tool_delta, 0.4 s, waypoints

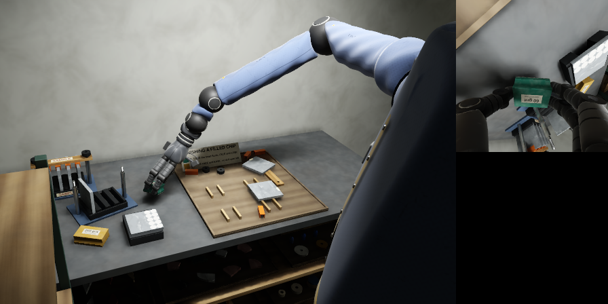R -212 743 1146, -50 82 -27, -17 -39 -90, 60, tips 0 -42 176, 15 40 178, -15 40 178. Camera 1654, 3 46 89, 100 -5 0

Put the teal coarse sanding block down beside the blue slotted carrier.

R459469514505518413485t500524494i500480496m500481496
